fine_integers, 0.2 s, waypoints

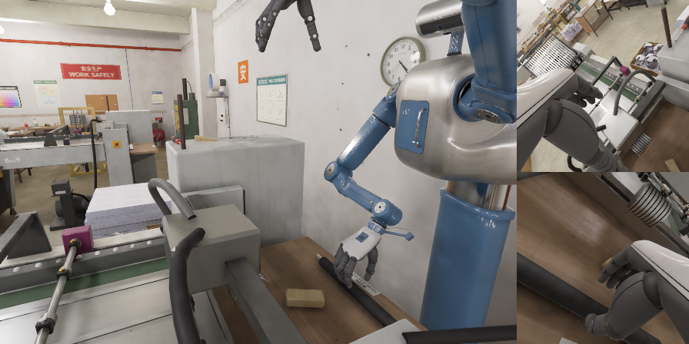R 373 123 1050, 0 -1 -100, 95 32 0, 67, tips 21 23 176, 30 111 178, 5 111 178, -18 112 173, -39 114 155. L 653 124 1866, 0 0 -100, -100 0 0, 136, tips 21 16 175, 30 -148 177, 6 -149 178, -18 -150 173, -40 -147 146. Camera 785 1017 1725, -4 -96 -27, -100 4 -1
37288,12259,104965,18209,25476,-132,6691,2130,2262,17650,2955,11088,17785,549,11078,17757,-1790,11184,17266,-3902,11413,15528,65341,12370,186636,22208,-22188,-29,13630,2143,1558,17526,2990,-14849,17696,570,-14904,17791,-1773,-14992,17261,-3979,-14707,14583

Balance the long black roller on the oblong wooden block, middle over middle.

37159,12224,104774,18201,25480,-138,6671,2132,2243,17651,3004,11089,17786,548,11072,17758,-1793,11251,17262,-3899,11399,15529,65213,12294,186691,22231,-22202,-22,13630,2143,1558,17526,2990,-14849,17696,570,-14904,17791,-1773,-14992,17261,-3979,-14707,14583
